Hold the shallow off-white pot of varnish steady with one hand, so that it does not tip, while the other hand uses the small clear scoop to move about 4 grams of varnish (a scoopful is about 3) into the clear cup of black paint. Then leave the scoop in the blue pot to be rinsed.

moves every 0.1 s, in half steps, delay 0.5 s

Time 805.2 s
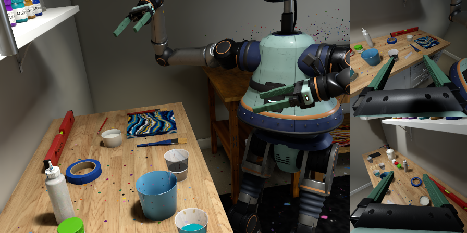C523 R455538533457537418416517552080e482580613 L552584467414531541541493591080e657613445

hold
R498510500502502498500 L494504501500498498500
R492526501506502497500 L482508500499494494500
R484550502513504493500 L464516501497490486500
R478576502521508488500 L446526501496486478500
R474592504525512486500 L436530500496482474500
R473600507525512486500 L432532501494480475500
R473604507527512485500 L430534501493478473500
R471604507527512485500 L430534503493478473500
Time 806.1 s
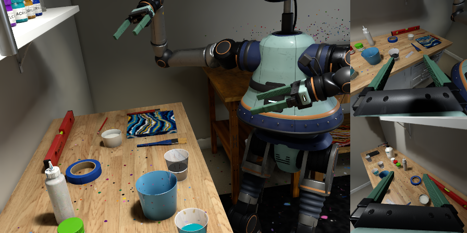C523 R454544533457543421418517554080e482583612 L547586468414536537537492593080e653611443

R471604507529512485500e510506517 L432534503493478473500
R473602507529512485500e510496523 L432534501495478472500
R475600506527512485500 L434532500495478472500
R475600506525512484500 L434532500493478473500
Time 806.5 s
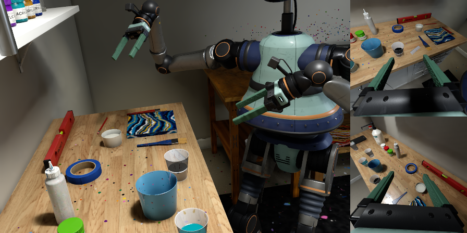C523 R448565534456561434424514564080e482590610 L533593468419554523521489597080e635605439

R472600505525512484500 L434532502493480473500
R472598503525512486500 L432532503494480475500
R472590497521508488500 L436530502496480474500
R471584489517504488500 L440528502496480476500
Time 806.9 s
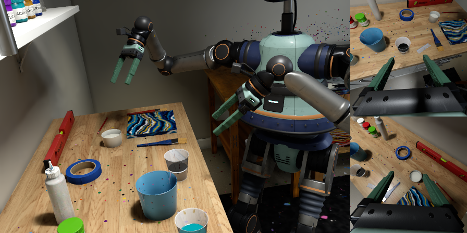C523 R441590536459580455433507574080e484590612 L515602468432573507500491600080e614598441

R474570484511502491500 L450522503496484480500
R483546486507500493500 L464514501497488486500
R491522491 L482506500497494492500
R498508496
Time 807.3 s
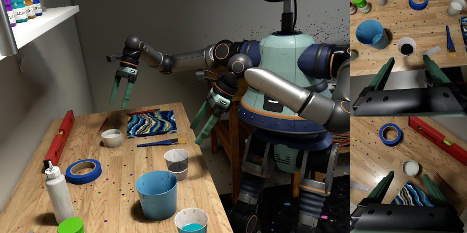C523 R435609536465589471439501579080e482590610 L502608469447584496485495599080e594589449

L500500500
hold
hold
R498506500 L498508498
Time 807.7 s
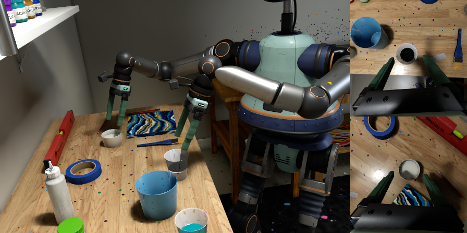C523 R431620534470593478439500580080e481595603 L494612469458590490476500597080e584583458

R494516499 L495516494
R492528497 L493528491
R489540495 L489540489
R487542493 L487542491
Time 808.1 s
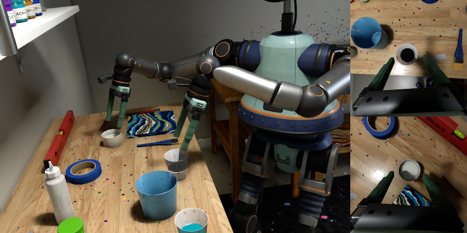C523 R431620534470593477439500580080e481595603 L494612469458590489476500597080e584583458

R487538493 L485536493
R489532495 L487532495
R491528493 L488528497
R493522495 L490520497
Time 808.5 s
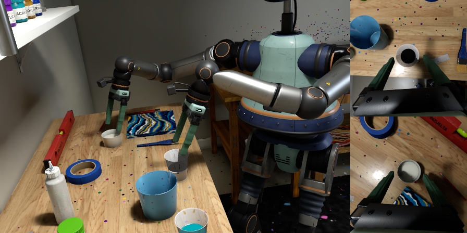C523 R429626533470593477440500580080e481597603 L493618467458590490476500597080e584586458

R496516496 L494514499
R498508498e501510494 L496508500
hold
hold
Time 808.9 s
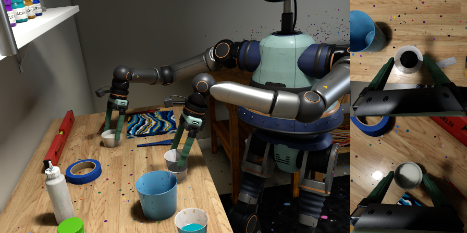C523 R427634531470593477439500580080e482600602 L489626466458590490476500597080e583589460

hold
R500500500500502500497 L500500500500500500497
hold
hold
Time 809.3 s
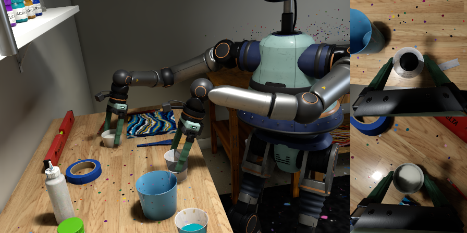C523 R426636531470593477439500580080e482601601 L489627466458590490476500597080e582589461

R500500500500500500497 L500498500500500500497
hold
R500500500500500500497 L500500500500500500497
hold
hold
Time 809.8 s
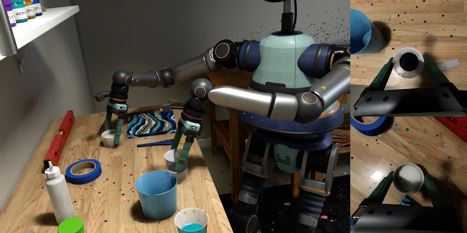C523 R426636531470593478440500580077e482601601 L489627466458590490476500597077e582589461

R500498500 L500500500500500500497
R500496500 L500498500
R502492498500498500500 L500494496
R508484495 L497490490500500500497
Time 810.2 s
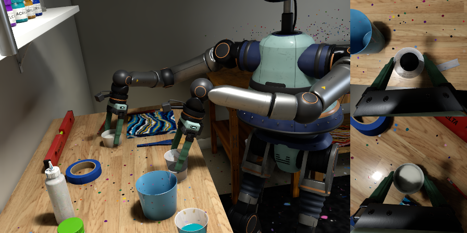C523 R426636531470593478440500580074e482601601 L489627466458590489476500597072e582589461

R513480491500496500500 L494492484
R521476484500492500500 L490496479
R528474477500490500500 L490498477
R537476470500488500500 L492502481500500502497
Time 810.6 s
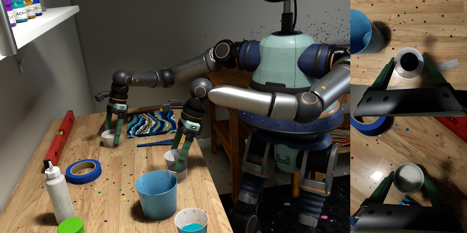C523 R426635531470593478440500580074e482601601 L488627465458590489476500597070e582589461

R545480466500486500500 L495506488500500502496
R551488463500484500500 L499508494500500500508
R552492461498484498500 L500506500
R554496461500482498500 L500504500500500500508
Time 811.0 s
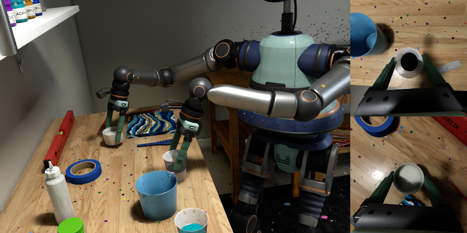C523 R430631528471593476436500577074e481600599 L487626462458590490476500597068e581587461

R554500461500482500500 L500504500500500500515
R554500461500482500500
R556502460500482500500
R556500458500482500500
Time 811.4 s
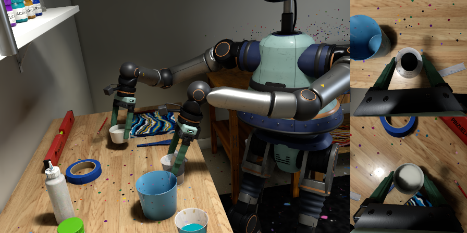C523 R440628521474593473428500570074e481601596 L486627460457590490476500597065e581587462

R554500459500482500500 L502498500
R554500461500482498500e503518466 L504490502
R554500461498482498500 L510480503
R554500461498482500500 L518468504
